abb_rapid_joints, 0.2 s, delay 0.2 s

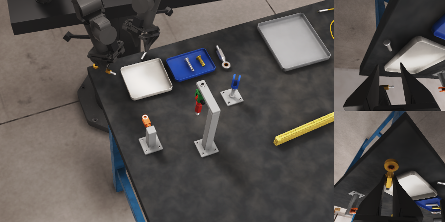R joints 19 24 91 40 83 -26, 475 -156 60, 35 25 -90, -70 71 -8, 15. L joints 42 24 96 26 87 -10, 411 -10 55, 39 -40 -83, 78 62 6, 40. Camera 1540 -300 1452, -51 18 -84, 26 96 5
T_ROB_R: MoveAbsJ [18.9,24.0,91.4,40.2,83.0,-25.6], vmax, fine, tool0;
T_ROB_R: g_MoveTo 15.4;
T_ROB_L: MoveAbsJ [41.5,23.5,96.3,26.2,87.5,-10.2], vmax, fine, tool0;
T_ROB_L: g_MoveTo 40.0;

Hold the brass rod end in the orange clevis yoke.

T_ROB_R: MoveAbsJ [18.4,23.0,89.7,48.5,78.7,-47.1], vmax, fine, tool0;
T_ROB_R: g_MoveTo 14.2;
T_ROB_L: MoveAbsJ [44.5,16.4,117.0,-2.8,83.0,-33.0], vmax, fine, tool0;
